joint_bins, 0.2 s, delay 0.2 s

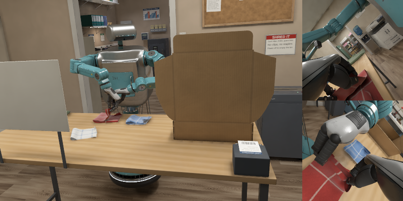R joints 101 -2 -100 65 103 -66 -32, 508 67 81, 6 -33 -94, -8 94 -34, 0, tips 15 39 125, 21 51 126, 5 49 126. L joints 63 55 -72 121 98 -31 -36, 405 56 85, 7 -44 -90, -14 89 -44, 1, tips 15 -41 123, 21 -56 124, 4 -57 125. Torso joints 258. Base. Camera 1883 725 536, -93 -27 -27, -26 96 -7

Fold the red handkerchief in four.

121 124 133 122 117 123 128 0 128 128 128 128 128 128 128 128 128 120 129 130 125 136 131 113 0 128 127 127 128 128 128 128 129 128 128 128 128 128
